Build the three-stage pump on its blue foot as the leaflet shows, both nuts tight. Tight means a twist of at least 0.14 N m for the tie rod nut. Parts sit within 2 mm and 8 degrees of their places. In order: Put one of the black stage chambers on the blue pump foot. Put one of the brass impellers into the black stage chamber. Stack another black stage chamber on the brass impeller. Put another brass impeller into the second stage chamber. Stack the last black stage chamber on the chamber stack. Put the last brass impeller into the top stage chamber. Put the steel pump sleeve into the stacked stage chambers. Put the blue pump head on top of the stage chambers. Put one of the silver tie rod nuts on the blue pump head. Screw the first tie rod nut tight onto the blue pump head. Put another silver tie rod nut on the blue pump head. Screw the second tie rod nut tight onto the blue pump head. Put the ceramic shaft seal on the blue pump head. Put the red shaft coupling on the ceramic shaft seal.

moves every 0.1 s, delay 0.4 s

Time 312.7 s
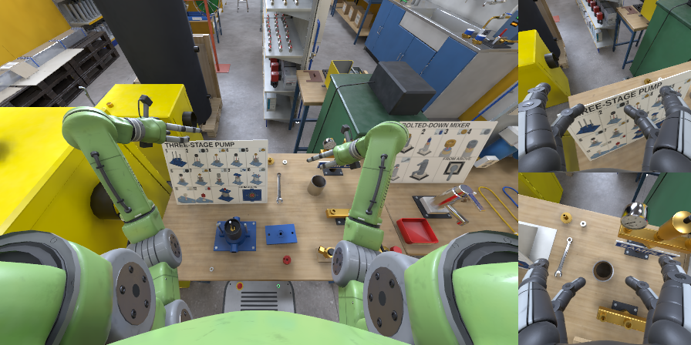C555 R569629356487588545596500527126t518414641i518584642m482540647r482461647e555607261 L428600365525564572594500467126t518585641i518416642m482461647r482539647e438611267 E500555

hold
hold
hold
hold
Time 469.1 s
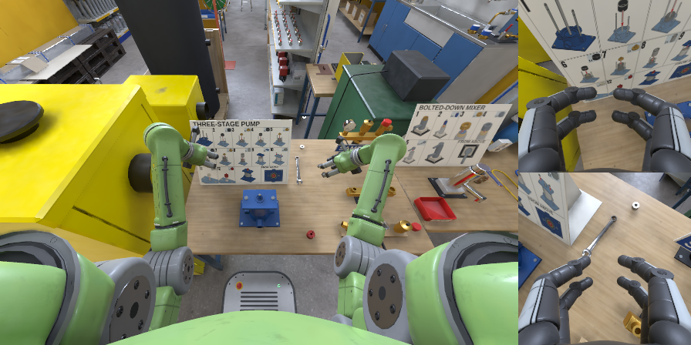C554 R570641358471587540581500558038t519473646i518527646m482527647r482473647e559609265 L447631358511588546597501475020t518518630i518482631m482481631r482518631e449610260 E500555

R495510538502513500500
R494511543503514500500
R494513545503514501500
R494512545503515501500
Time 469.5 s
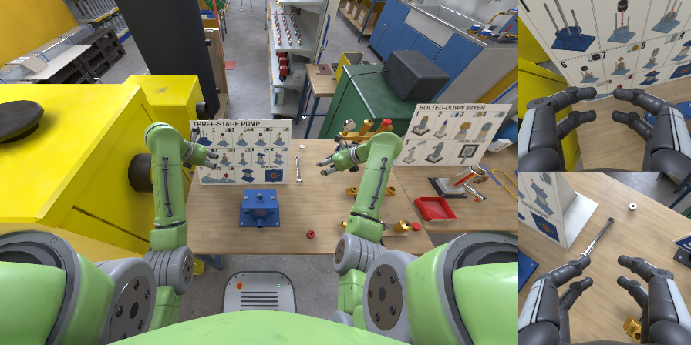C554 R569642363472587542584500555038t519473646i518527646m482527647r482473647e559610268 L447631358511588546597501475020t518518630i518482631m482481631r482518631e449609260 E500555

R494512545503515500500
R494512545504515499500
R494512545504515500500
R494512544504515500500
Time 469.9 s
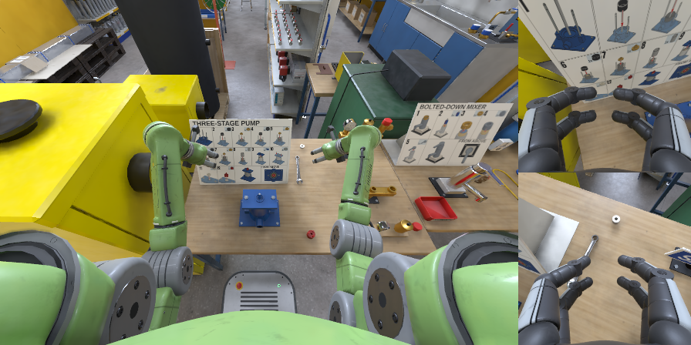C554 R567647381480585548593500538038t519473646i518527646m482527647r482473647e559612279 L447630358511588546597501475020t518518630i518482631m482481631r482518631e449608260 E500555

R494512542503514500500
R492512536503510500500
R491512530503507500500
R491512522
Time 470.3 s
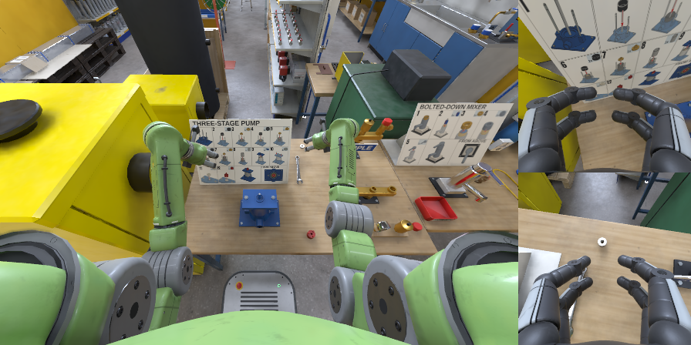C554 R565652401491584554599500517038t519473646i518527646m482527647r482473647e558610292 L447630357511588546597501475020t518518630i518482631m482481631r482518631e449608259 E500555

R491510516501501499500
R494506508
hold
hold
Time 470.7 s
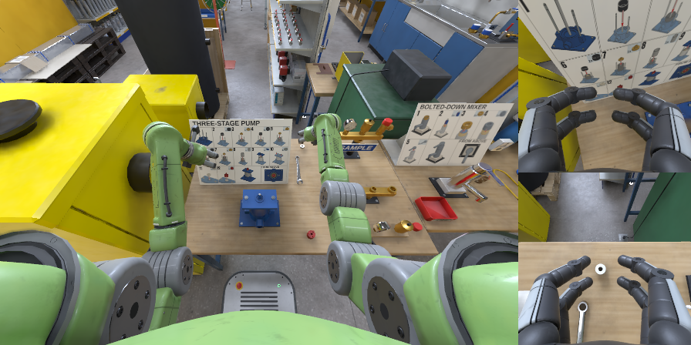C554 R562658417499582557600501501038t519473646i518527646m482527647r482473647e556605304 L447630357511588546597501475020t518518630i518482631m482481631r482518631e449608259 E500555

hold
R500499499
hold
hold
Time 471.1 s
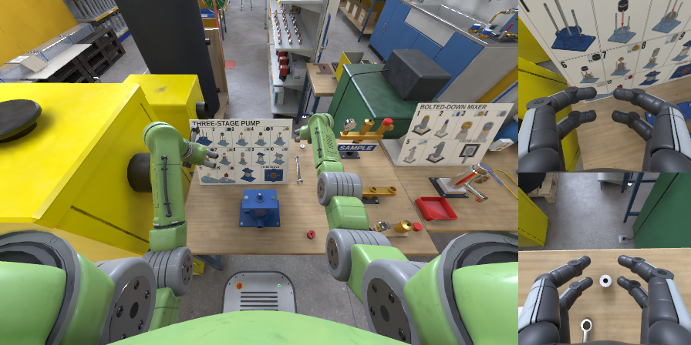C554 R559661422500582557600500501038t519473646i518527646m482527647r482473647e554603309 L448630357511588546597501475020t518518630i518482631m482481631r482518631e449608259 E500555

R501510499
R501520499
R501523499
R500519499
R500510498
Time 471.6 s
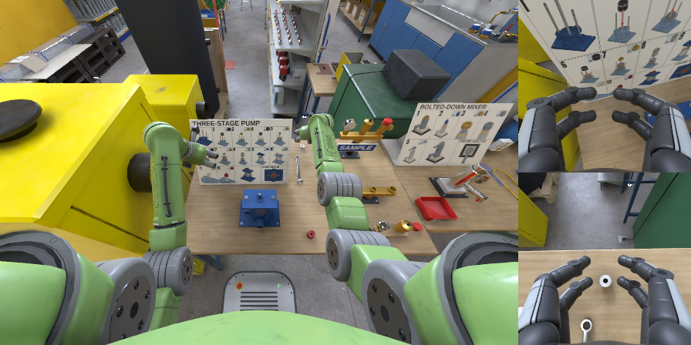C554 R559661422500582557600500501038t519473646i518527646m482527647r482473647e554603309 L447630357511588546597501475020t518518630i518482631m482481631r482518631e449608259 E500555

R500503498
hold
hold
Rt500502500i500498500m500497500r500503500
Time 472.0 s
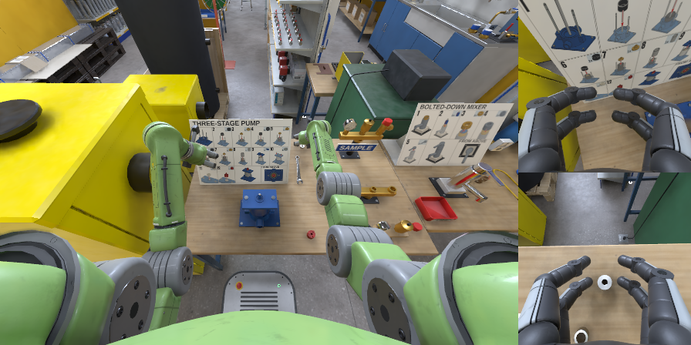C554 R560669422500582557600500501038t519473646i518527646m482527647r482473647e554604311 L447630357511588546597501475020t518518630i518482631m482481631r482518631e449608259 E500555

Rt500508500i500492500m500495500r500505500
Rt500510500i500490500m500495500
Rt500504500i500496500m500495500r500505500
Rt500504500i500495500m500495500r500505500
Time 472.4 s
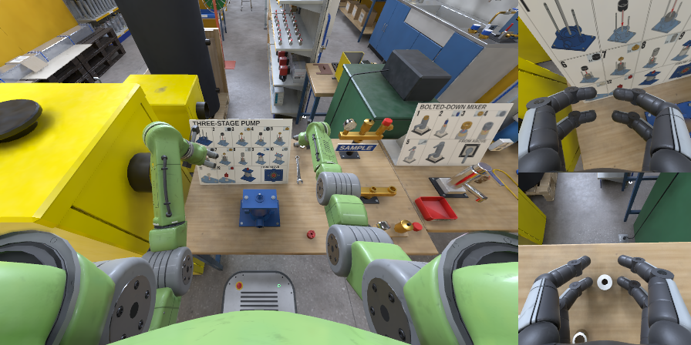C554 R560671422500582557600500501038t519473646i518527646m482527647r482473647e555605311 L448630357511588546597501475020t518518630i518482631m482481631r482518631e449608259 E500555

Rm500495500r500505500
Rt499500500i500499500m500499500r500501500
Rt500504499i500494498m500493498r500507498
Rt500508497i500488495m500487495r500513495
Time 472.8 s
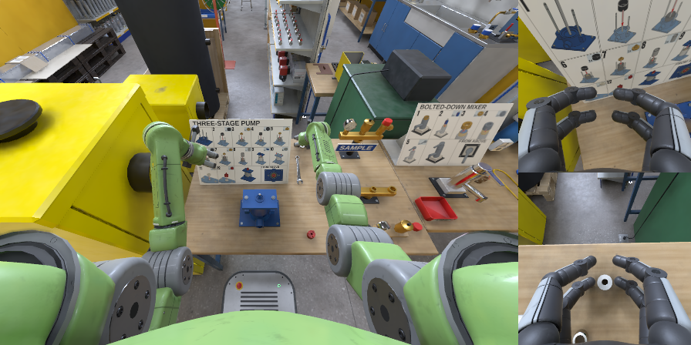C554 R560671422500582557600500501023t519481646i518520646m482522647r482477647e555605311 L448630357511588546597501475020t518518630i518482631m482481631r482518631e449608259 E500555

Rt500510497i500486495m500485495r500515495
Rt500506498i500491497m500488496r500513496
Rt500494503i500509504m500500501r500501501
Rt500492503
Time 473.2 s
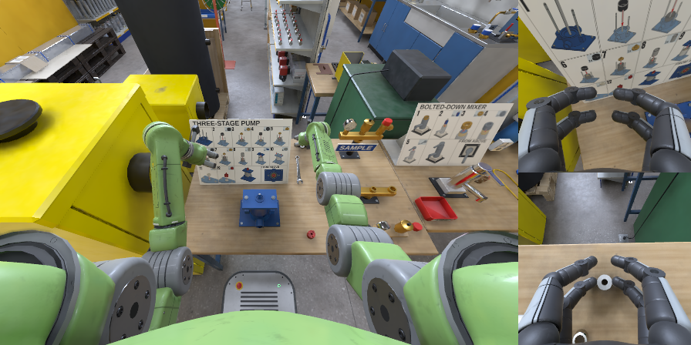C554 R560671422500582557600500501016t518484646i518515646m482518646r482481646e555605311 L448630357511588546597501475020t518518630i518482631m482481631r482518631e449608259 E500555

R500497499m500500501r500502501
R501486497m500499500
R502474494
R506469483501498501500m500498499r500503499
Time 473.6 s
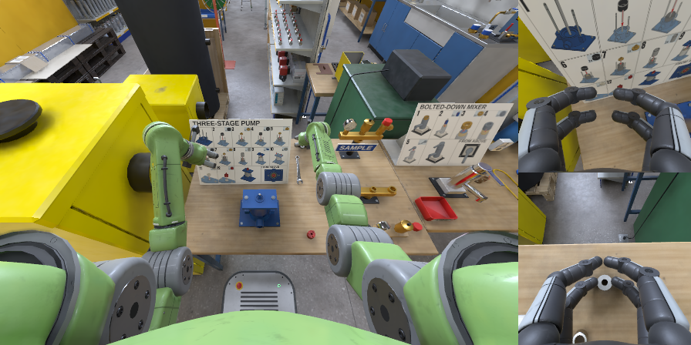C554 R560671422500582557600500501006t518488645i518510644m482518647r482482647e555605311 L447630357511588546597501475020t518518630i518482631m482481631r482518631e449608259 E500555

R508469471503496501500
R499473459504497500500m500497499r500503499
R488477452506499500500r500503499e493525448
R483481448507500500500m500496499e491525443
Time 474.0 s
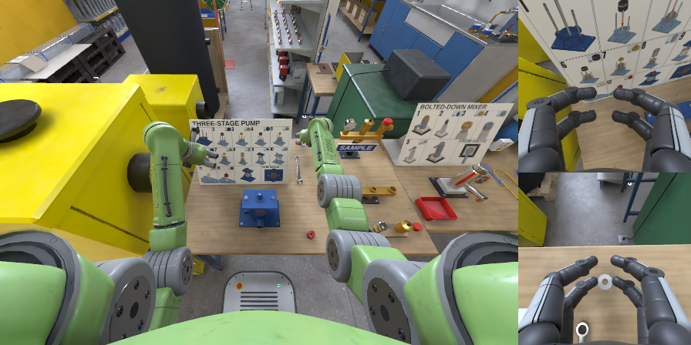C554 R560664420500582558600500501017t518483647i518517647m482519647r482482648e555605308 L447630357511588546597501475020t518518630i518482631m482481631r482518631e449608259 E500555

R482483448507500501500e491521443
R482485449507501501500r500504498
R483487450506500500500m500496498
R481487452504499500500m500495498
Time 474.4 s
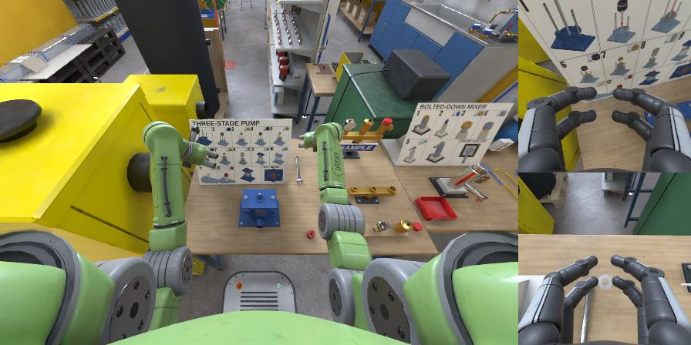C554 R560654406497578563600500504018t518483647i518517647m482519647r482482647e554613290 L447630357511588546597501475020t518518630i518482631m482481631r482518631e449608259 E500555

R479489454501498501500
R475489456498495500500
R471488458496493500500m500495499
R468487459494492500500r500505499
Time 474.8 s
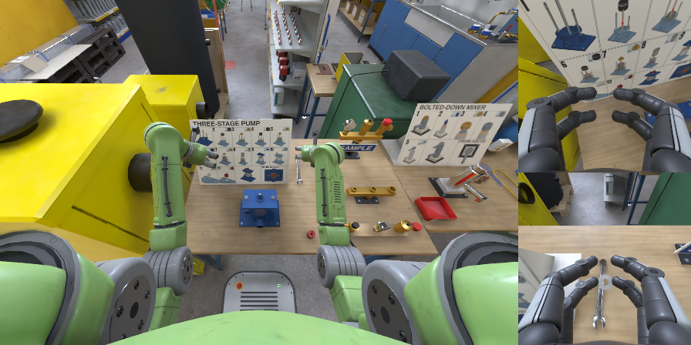C554 R552646382498570571600500504018t518483647i518517647m482518647r482482647e551621265 L448631358511588546597501475020t518518630i518482631m482481631r482518631e449608260 E500555

R466485460493491500500
R465483460493490499500m500494498e502498488 Le500499500
R466482460493490499500e503504493 Le500503501
R466482460494490499500e503504494 Le500502501
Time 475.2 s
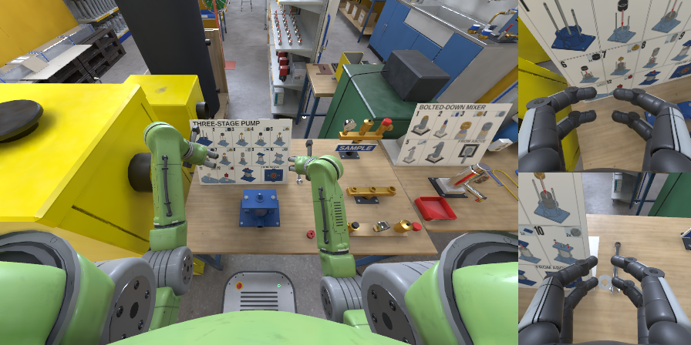C554 R540641363492572569599500511018t518483647i518517647m482518647r482482647e550620248 L448631358511588546597501475020t518518630i518482631m482481631r482518631e449608260 E500555

R466483461495490499500r500506498e504505496 Le500499500
R466483462496491500500e504503497
R467484463497492500500e504504500 Le500500500
R467485465497492500500e504500501
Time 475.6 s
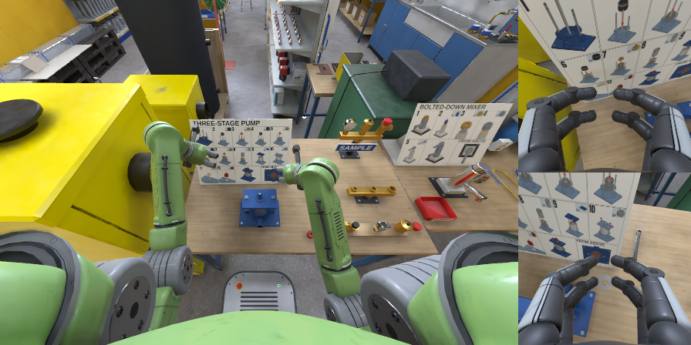C554 R526633346485578561597500524018t518483647i518517647m482518647r482482647e551618241 L448630358511588546597501475020t518518630i518482631m482481631r482518631e449608260 E500555

R469486469497493500500e503498503
R475491476498494500500r500507498e500499504
R482496483498496500500m500494498e500501504
R490499491r500507497e499500502
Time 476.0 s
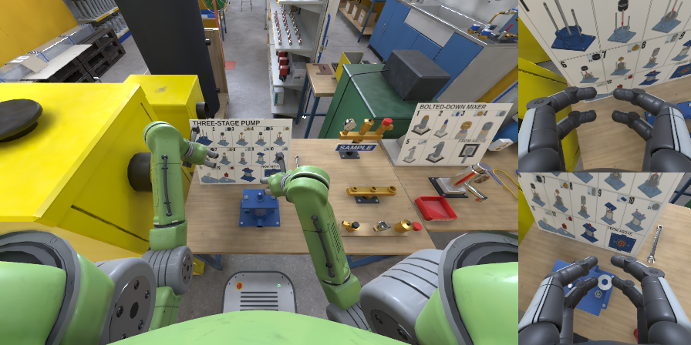C554 R512627330479580556593500536018t518483647i518517647m482518647r482482647e553620239 L448630358511588546597501475020t518518630i518482631m482481631r482518631e449608260 E500555

Re499499500
Rm500493498
hold
Rr500507498
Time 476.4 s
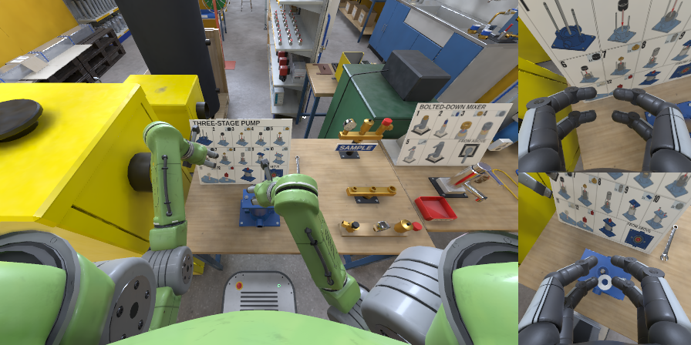C554 R502623321475582552591500542018t518483647i518517647m482518647r482482647e554620240 L448630358511588546597501475020t518518630i518482631m482481631r482518631e449608260 E500555

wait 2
R497500506501499500500
R493502512r500508498
R494504511m500492498
R497505505
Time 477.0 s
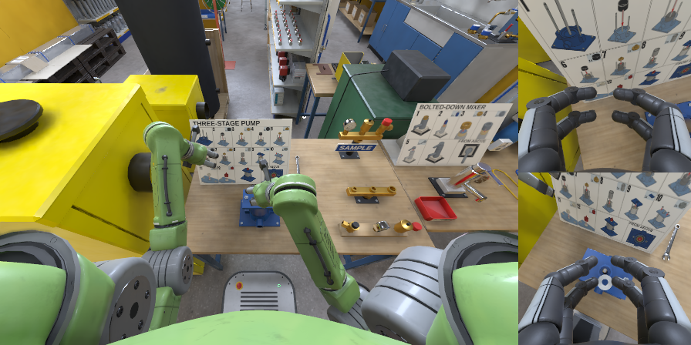C554 R502624321475582552591501542018t518483647i518517647m482518647r482482646e554620240 L448630358511588546597501475020t518518630i518482631m482481631r482518631e449608260 E500555

R500506501
R501507499
R500508498
R500510498
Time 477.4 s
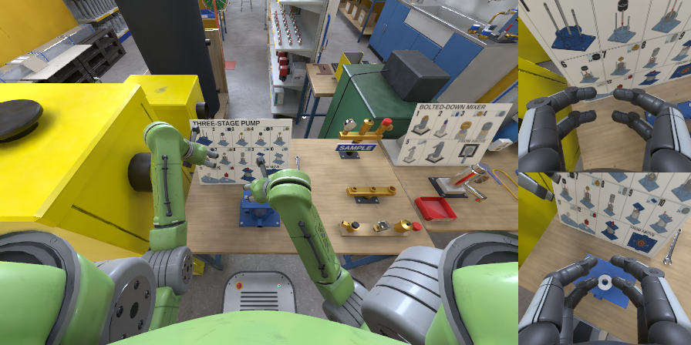C554 R500625325475582552590501543018t518483647i518517647m482518647r482483647e552620243 L448630358511588546597501475020t518518630i518482631m482481631r482518631e449608260 E500555

R500511499
R501512499
R501510498m500491497
R500507498r500508497
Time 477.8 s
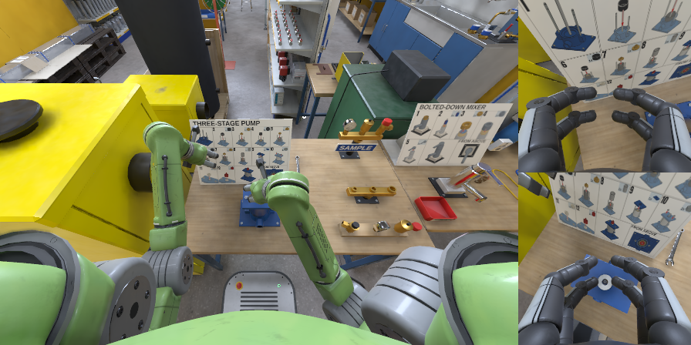C554 R499628325475582552590500543018t518483647i518517647m482518647r482482647e553622242 L448630358511588546597501475020t518518630i518482631m482481631r482518631e449608260 E500555

Rr500509497
hold
hold
Rt500494500i500506500m500497498r500503498
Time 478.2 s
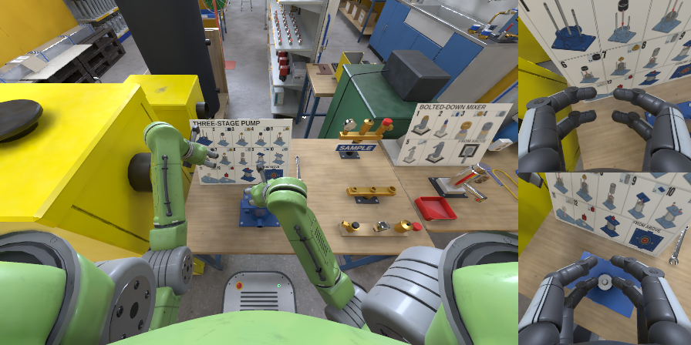C554 R500633325475582552590501543018t518483647i518517647m482518647r482482647e554624240 L448630358511588546597501475020t518518630i518482631m482481631r482518631e449608260 E500555

Rt500492500i500508500m500500498r500499498
Rm500501498r500498498
Rt500497500m500502498r500497499
Rm500503499r500497500
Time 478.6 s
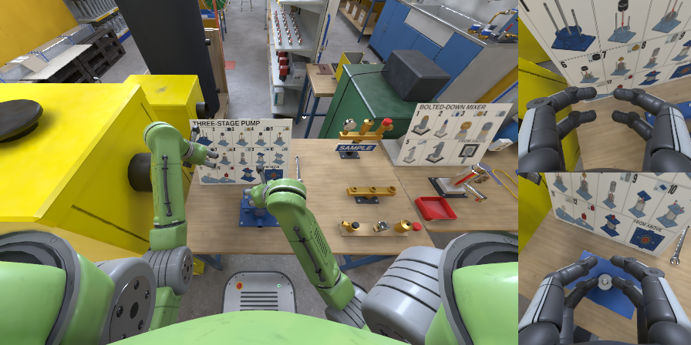C554 R499634325475582552590500543018t518483647i518517647m482518647r482483647e554624240 L448630358511588546597501475020t518518630i518482631m482481631r482518631e449608260 E500555

Rm500503500r500496501
Rm500504502r500496502
Rr500497501
hold
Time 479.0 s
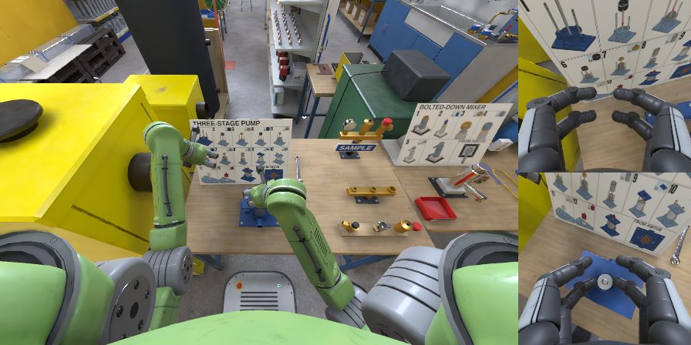C554 R499634325475582552590500543033t518475647i518524647m482520645r482480645e554624240 L448630358511588546597501475020t518518630i518482631m482481631r482518631e449608260 E500555

Rr500499500
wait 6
R497500504
R493500508
R489499507
R488499503
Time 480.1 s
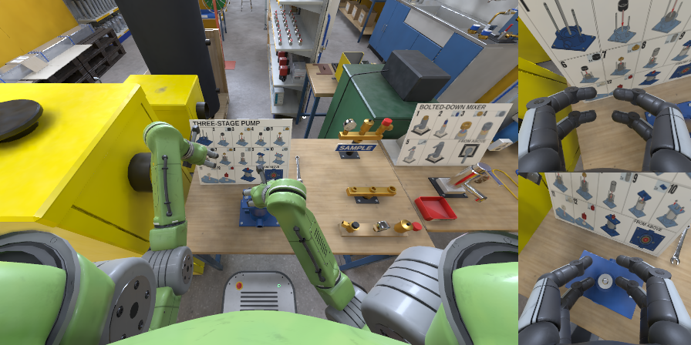C554 R499634325475582552590501543033t518475647i518525647m482524647r482476646e554624240 L448630358511588546597501475020t518518630i518482631m482481631r482518631e449608260 E500555

R492499499
R498499496e499503501 Le500499500
R500499495
R500500496
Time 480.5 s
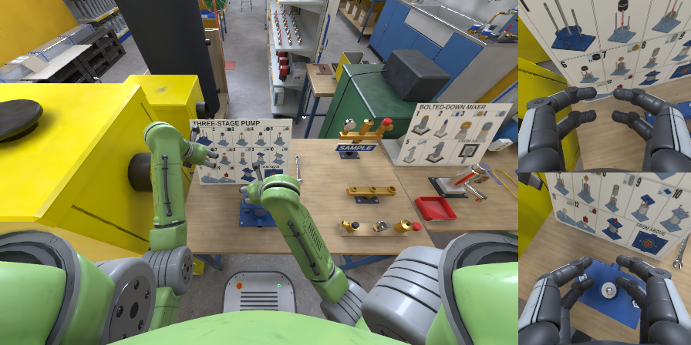C554 R496634328475582552590500543033t518475647i518525647m482524647r482476646e552624243 L448630358511588546597501475020t518518630i518482631m482481631r482518631e449608260 E500555

hold
hold
hold
hold
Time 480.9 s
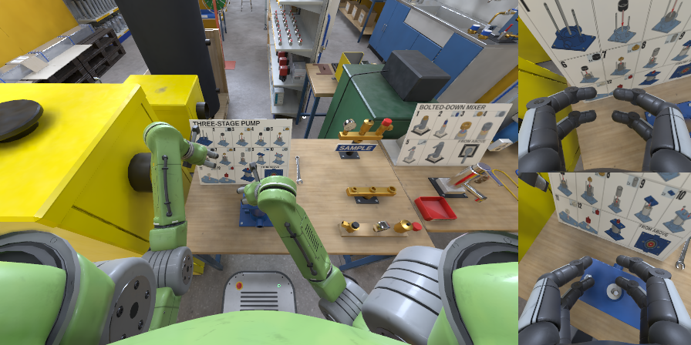C554 R495634327475581552590500543033t518475647i518525647m482524647r482476646e551625244 L448631358511588546597501475020t518518630i518482631m482481631r482518631e449608260 E500555

R501499500
R501499502
R500499503
R500500503
hold
R502500500
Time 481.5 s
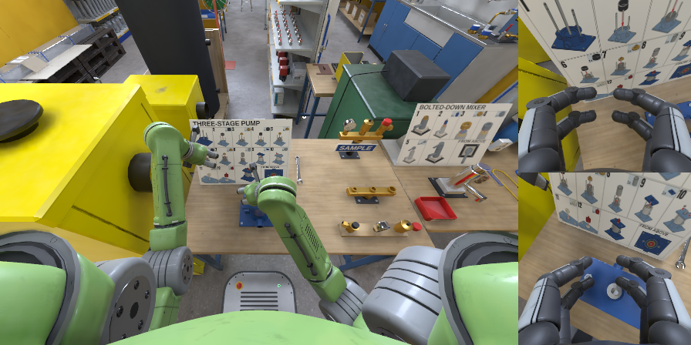C554 R495634327475582552590500543033t518475647i518525647m482525647r482476646e551625244 L448631358511588546597501475020t518518630i518482631m482481631r482518631e449608260 E500555

R506499498
R511499495
R512499491
R509499489
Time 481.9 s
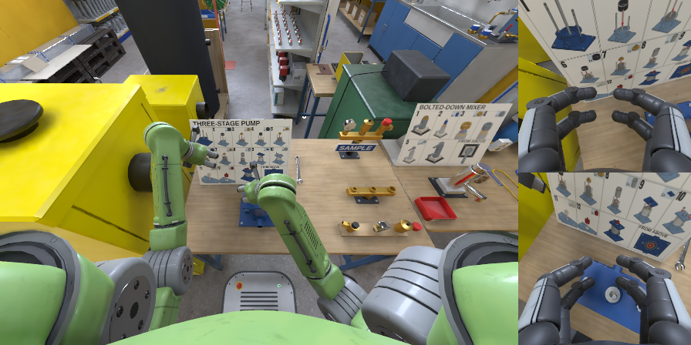C554 R495634328475582552590501543033t518475647i518525647m482524647r482476646e551625245 L448631358511588546597501475020t518518630i518482631m482481631r482518631e449608260 E500555

R505499492
hold
hold
hold
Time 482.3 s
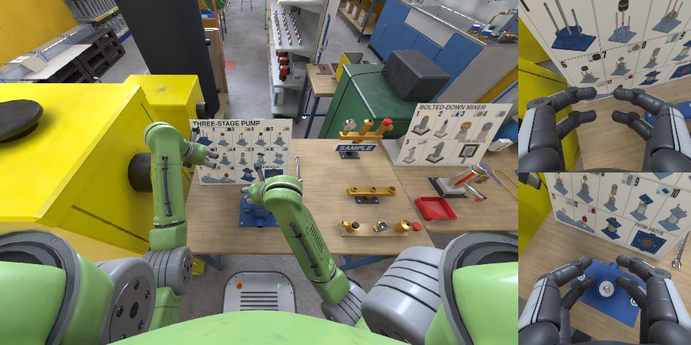C554 R498634327475581552590501543033t518475647i518525647m482524647r482476646e553625242 L448631358511588546597501475020t518518630i518482631m482481631r482518631e450608260 E500555

R500500499
hold
hold
hold
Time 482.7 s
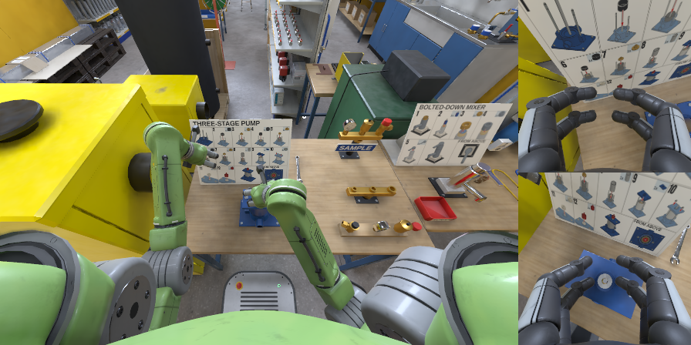C554 R500634325475581552590501543033t518475647i518525647m482524647r482476646e554625240 L447631358511588546597501475020t518518630i518482631m482481631r482518631e449608260 E500555

Lt500502502i500498502m500498502r500502502
Lt500514511i500486511m500487511r500514511
Lt500534517i500466517m500467517r500534517
Lt500546514i500457514m500457514r500543514
Lt500540505i500462506m500462506r500538506
Lt500524499i500476499m500477500r500524499
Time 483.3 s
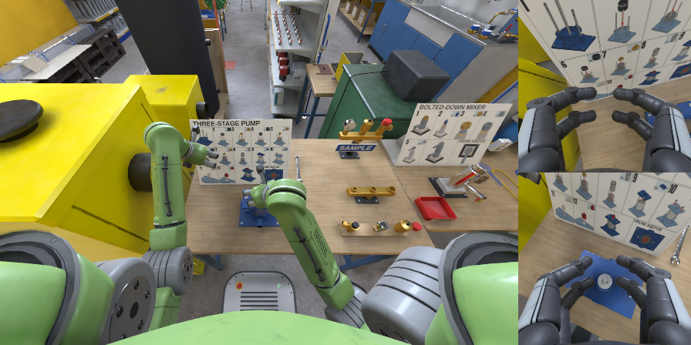C554 R500634325475582552590501543033t518475647i518525647m482524647r482476646e554625240 L448631358511588546597501475021t518519631i518481631m482481631r482519631e449608260 E500555

Lt500510498i500486498m500486498r500514498
Lt500504499
Lm500496499
hold
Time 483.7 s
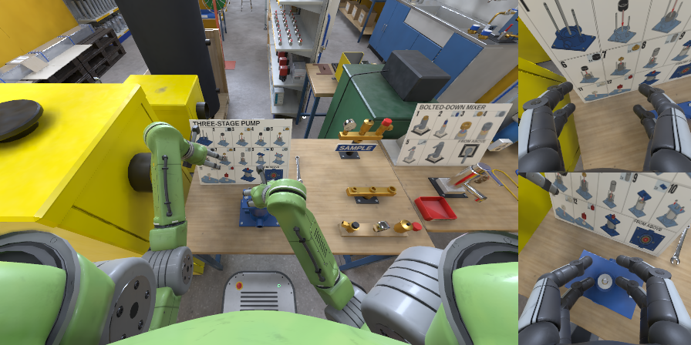C554 R500634325475582552590501543033t518475647i518525647m482524647r482476646e554625240 L448631358511588546597501475108t518564648i518440649m482440648r482560649e449608260 E500555

R501492499 Lt500489500i500506500m500506500r500494500
R503480500 Lt500487500i500512500m500511500r500488500
R511477511500499499500 L501495498499504500500t500488500i500511500m500512500r500489500
R522483529 L503487498497511501500t500493500i500510500m500511500r500489500
